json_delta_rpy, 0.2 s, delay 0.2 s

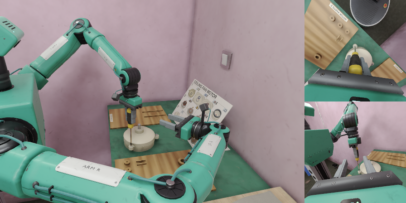R 591 -163 263, -42 91 -3, 91 42 1, 50. L 505 16 194, -1 1 -100, -29 96 1, 29. Base. Camera 207 -744 651, 43 80 -41, 88 -47 2

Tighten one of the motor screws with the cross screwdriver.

{"right": {"position": {"x": -0.3, "y": -0.1, "z": 0.1}}, "left": {"position": {"x": 0.3, "y": -0.2, "z": -3.3}, "rotation": {"roll": -0.2, "pitch": -0.4, "yaw": 12.0}, "grip": 0.17}}
